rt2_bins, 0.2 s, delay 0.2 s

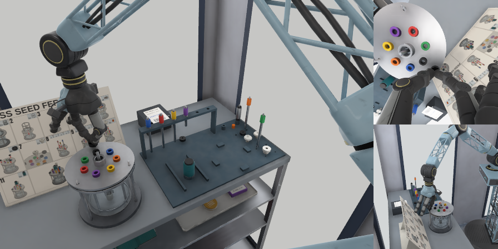R 658 483 211, -1 0 -100, 58 82 0, 0, tips 0 -14 176, 30 120 160, 0 5 177, -30 116 164. Camera 2 285 690, 81 -12 -58, -16 -99 -1

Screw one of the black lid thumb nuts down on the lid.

0 128 128 128 127 128 55 255 128 128 128 128 128 128 128 128 128 128 128 128
